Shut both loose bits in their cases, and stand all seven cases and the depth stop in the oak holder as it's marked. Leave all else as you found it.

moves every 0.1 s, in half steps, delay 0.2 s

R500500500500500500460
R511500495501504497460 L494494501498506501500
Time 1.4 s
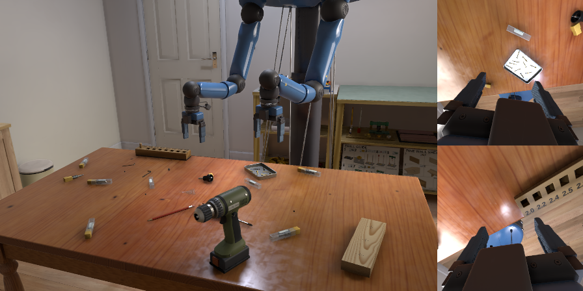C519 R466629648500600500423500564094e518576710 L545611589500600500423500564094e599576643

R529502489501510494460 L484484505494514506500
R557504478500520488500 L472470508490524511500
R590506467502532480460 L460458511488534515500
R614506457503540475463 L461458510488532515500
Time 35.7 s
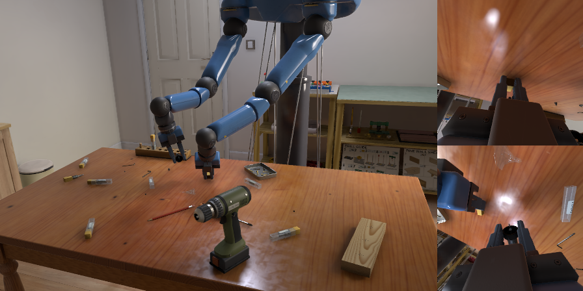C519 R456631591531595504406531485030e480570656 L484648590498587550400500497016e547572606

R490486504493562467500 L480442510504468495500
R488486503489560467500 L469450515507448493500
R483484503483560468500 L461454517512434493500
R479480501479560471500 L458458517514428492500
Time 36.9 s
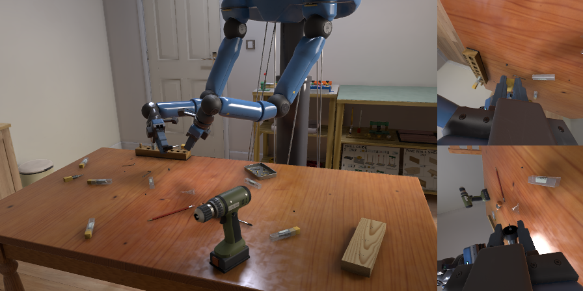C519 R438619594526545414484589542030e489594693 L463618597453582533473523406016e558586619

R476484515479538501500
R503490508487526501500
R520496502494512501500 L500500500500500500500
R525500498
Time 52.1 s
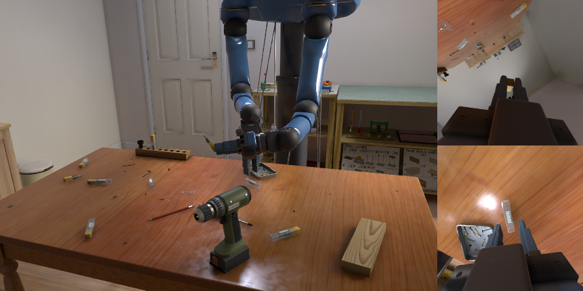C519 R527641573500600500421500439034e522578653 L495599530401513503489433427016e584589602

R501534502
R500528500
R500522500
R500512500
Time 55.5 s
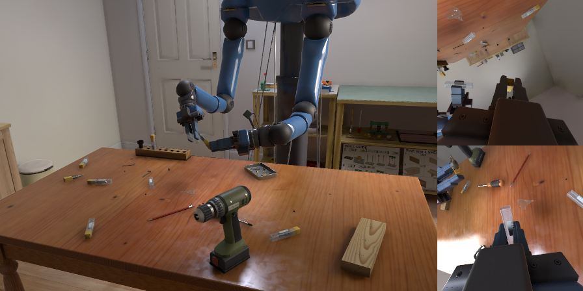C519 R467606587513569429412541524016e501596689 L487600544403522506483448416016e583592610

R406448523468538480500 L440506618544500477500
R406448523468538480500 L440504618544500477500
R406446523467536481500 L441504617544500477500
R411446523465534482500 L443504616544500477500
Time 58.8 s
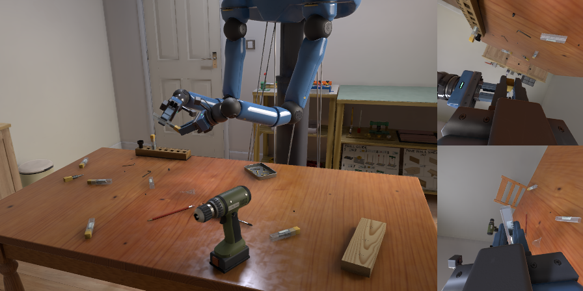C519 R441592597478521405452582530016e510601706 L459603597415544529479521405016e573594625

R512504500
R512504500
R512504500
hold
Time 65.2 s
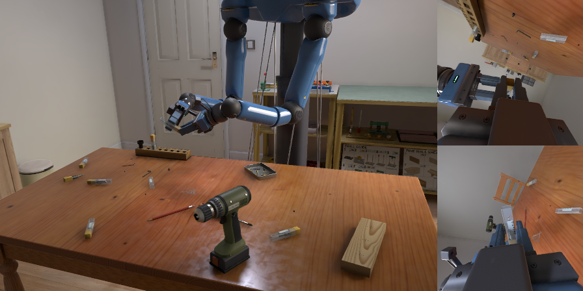C519 R448597597478522405451582530028e515601710 L459603597415544529479521405016e573594625

R503496508
R507494522
R507494538503500501500
R507498550507500503500
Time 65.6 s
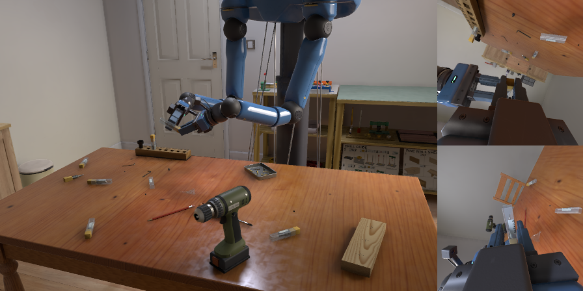C519 R449596599478522405451582530028e516601711 L459603597415544529479521405016e573594625

R498518546517500508506
R476550529535498514500
R453576520551498518500
R435592524565500521500
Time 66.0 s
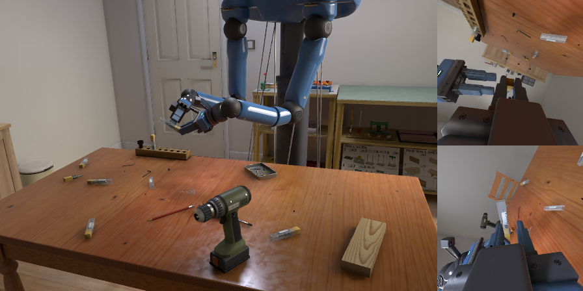C519 R447601608477534409446574541034e518601713 L459602598415544529479521405016e573594625

R427590534569502523500 L501498502498504501500
R428576543564502523500 L504490507493510504500
R442554543551500518500 L510478515484522512500
R462530533535500511500 L515466524474536519500
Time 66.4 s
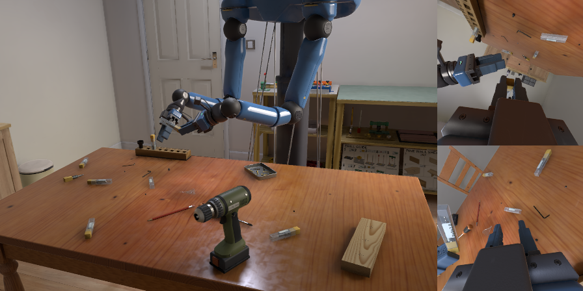C519 R432620615467568434437536568034e509601705 L459602598416544531475519405016e573594625

R478514518520500506500 L519460531469546522500
L520458532465550524500
L523458533464552525500
L523456533464554525500
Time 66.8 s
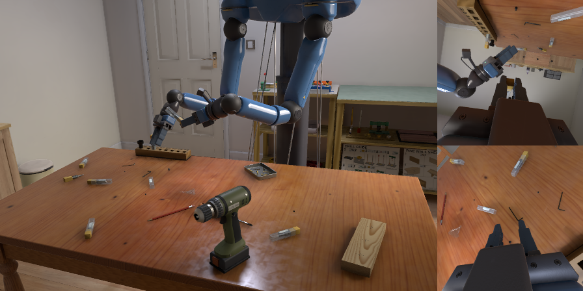C519 R426624619464576446435520573034e505600702 L463594604421540547445491417016e571593622

R501498502 L522458531467550523500
L520464528471544521500
L517472523476536518500
R500500500501500502500 L511482514483524511500
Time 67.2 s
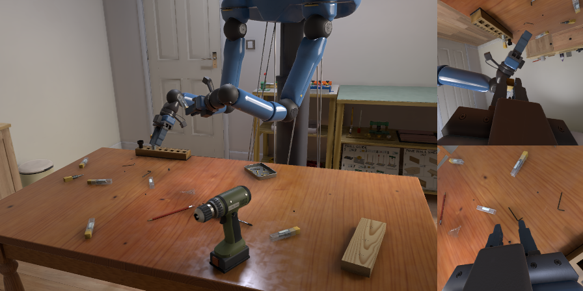C519 R426624620464576446435520573034e506600702 L468585611435542564424461448016e565589618

L504490507492512505500
L502496503
hold
hold
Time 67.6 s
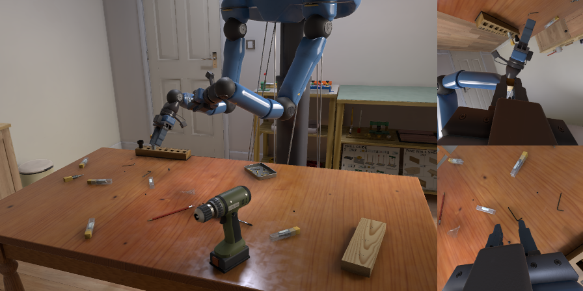C519 R426624619463576447435519573034e506600702 L469583613441544567421453461016e563588617

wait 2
B501499501
B501497502
B502496503
B502495504
B503493505
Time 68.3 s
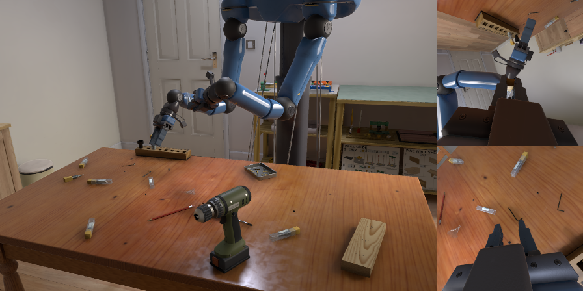C519 R426624619463576447434519573034e505600702 L469583613440544567421454460016e563588617

B503492505
B503492506
B504492506
B504491507
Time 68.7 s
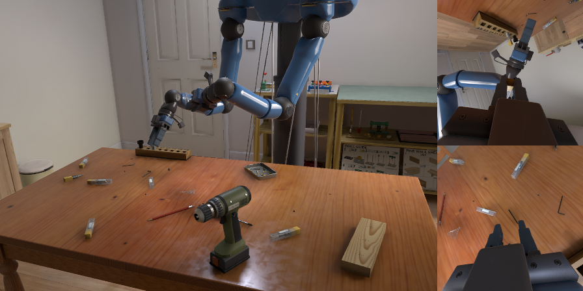C519 R424624618464576446433520572034e501600702 L467583612439544566422454459016e561588618

B504491507
B504491507
B504491506
B503491506
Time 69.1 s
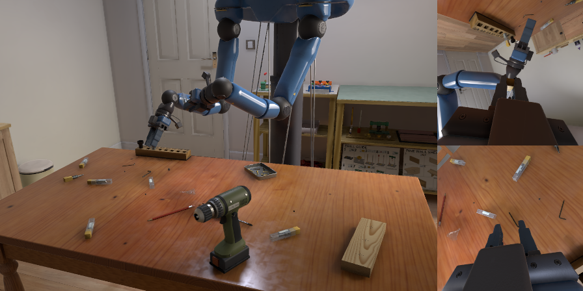C519 R421624616465576445432520571034e497600702 L464583611438544565422454457016e558588619

B503491506
B503492506
B503494505
B503495504
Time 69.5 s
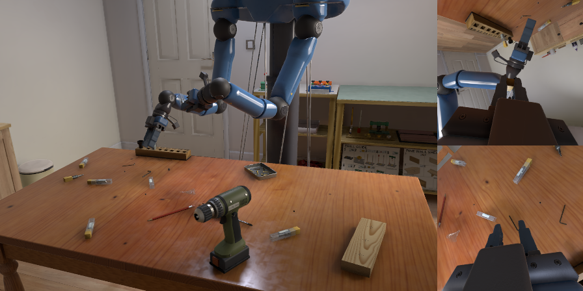C519 R419624614466576445431520569034e493600702 L462583610437544564423454456016e555588620

B502496503
B501497502
hold
hold
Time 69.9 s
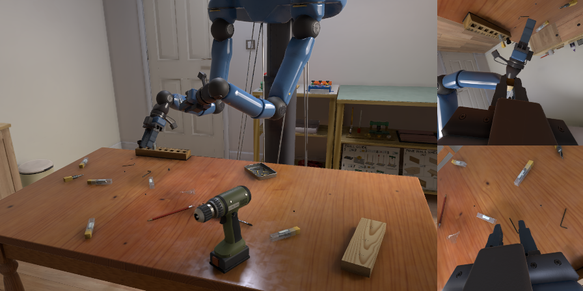C519 R417624613467576444430520568034e491600701 L460583609436544563424454455016e554588620

B500499501
B501497502
B502496503
B503495504
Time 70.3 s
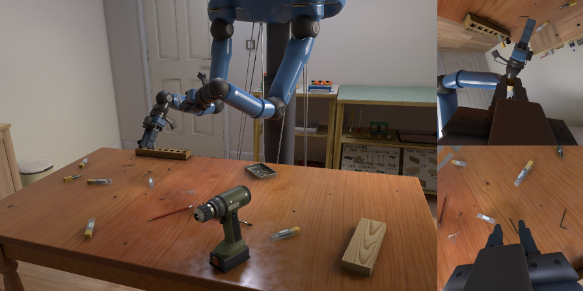C519 R417624613467576444430520568034e490600701 L461582610436544563424454455016e554588621

B503494504
B503493505
B503492506
B503491507
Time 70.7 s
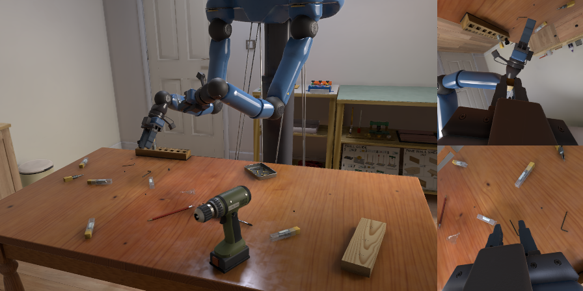C519 R416624612468576444429520567034e487600701 L459583609435544562424454454016e552588621

B504491506
B504491506
B504491507
B504490507
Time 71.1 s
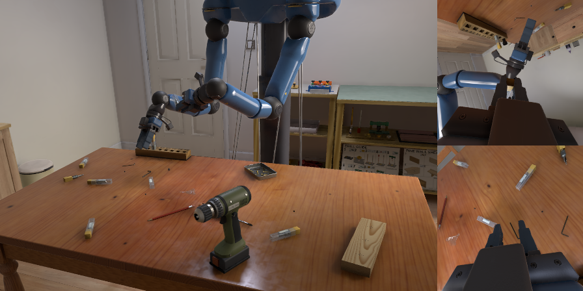C519 R413624610469576443427520566034e483600700 L457582608434544561425454452016e549588622

B504491507
B504491506
B503492506
B503493505
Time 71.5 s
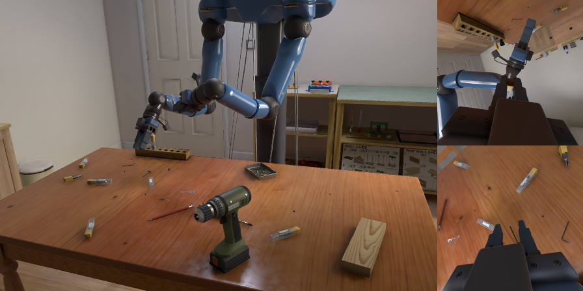C519 R411624608470576443426520564034e479600700 L454583607433544559426454451016e547588623

B502494505
B502495504
B502496503
hold
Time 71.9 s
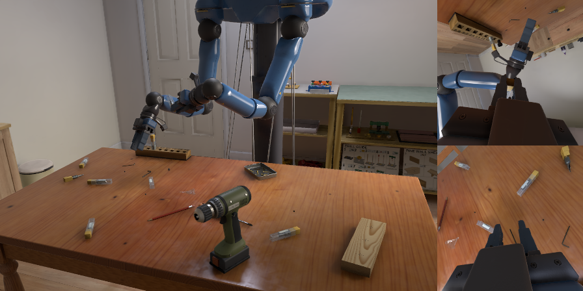C519 R409624606471576442425520563034e476600699 L452583606432544558427454450016e545588623

B500499501
hold
B501498501
B502497502
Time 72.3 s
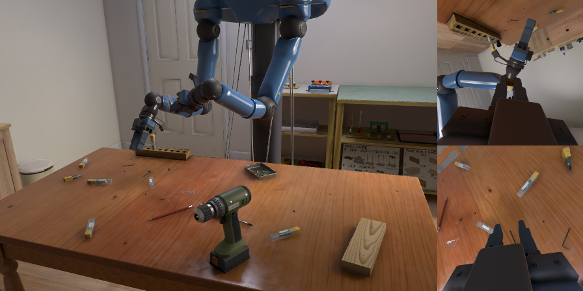C519 R408624606471576442425520563034e475600699 L452583605431544558427454449016e545588623

B502496503
B502495504
B503493505
B503492505
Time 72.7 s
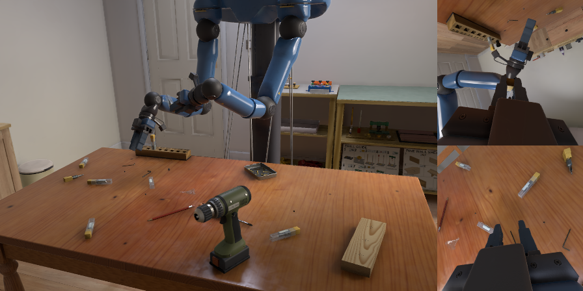C519 R408624605472576442424520562034e473600699 L451583605431544557428454449016e543588623

B503492506
B503491506
B504491507
B504491507
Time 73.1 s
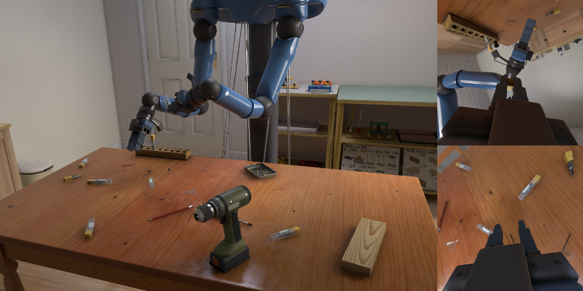C519 R406624603473576441423520561034e469600698 L449583604430544556429454447016e541588624

B504491507
B504491506
B504491506
B503492506
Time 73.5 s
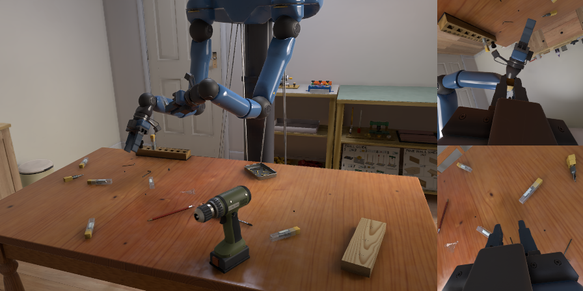C519 R403624601474576441422520559034e465600697 L447583603429544555430454446016e538588625

B503493506
B503494505
B502494504
B501496503
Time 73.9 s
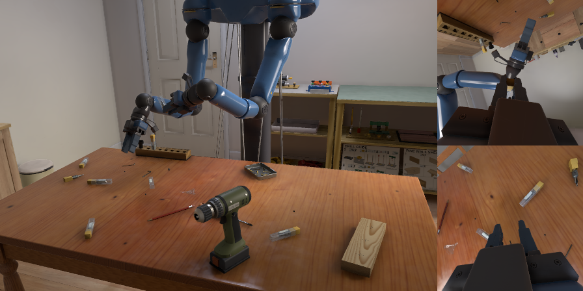C519 R402624599475576440421520558034e462600696 L445583602428544553431454445016e536588625

B501497502
hold
hold
B501499501
